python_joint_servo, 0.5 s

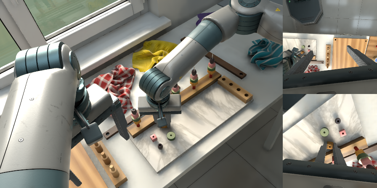R joints 98 1 -101 87 -88 86 -45, 589 83 30, 10 -12 -99, 76 65 0, 23. L joints -22 136 35 105 132 -83 36, 507 349 301, 0 0 -100, 0 100 0, 128. Torso joints 576. Camera 219 409 780, 54 -38 -76, -70 -69 -15
right.servo_j([1.715, 0.016, -1.770, 1.523, -1.534, 1.494, -0.784])
right.gripper.move(0.023)
left.servo_j([-0.378, 2.376, 0.605, 1.837, 2.299, -1.452, 0.622])
left.gripper.move(0.128)
torso.move(0.576)

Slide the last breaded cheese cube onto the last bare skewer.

right.servo_j([1.763, 0.025, -1.731, 1.528, -1.495, 1.531, -0.855])
right.gripper.move(0.020)
